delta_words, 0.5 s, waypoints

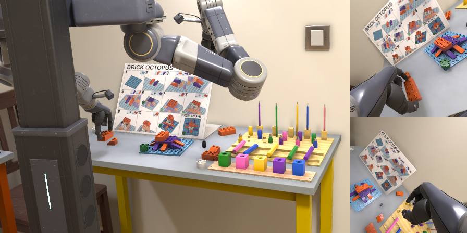R 97 287 1614, 0 100 0, 11 0 99, 9, tips 15 30 124, 15 64 126, 6 43 74, -10 40 66, -22 40 59. L -295 523 1676, 0 100 0, -36 0 -93, 39, tips 16 -10 124, 15 -83 125, 6 -45 63, -11 -43 56, -22 -42 51. Base. Camera 600, -2 27 96, 100 7 0

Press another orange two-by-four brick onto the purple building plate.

R right 1 down 1 tipaway 0 close 1t500499500i500499500m500500500r500500500l500500500 L right 199 up 27 away 9 tipaway 0 close 16t500482499i502519498m500500500r500500500l500500500 B500500500
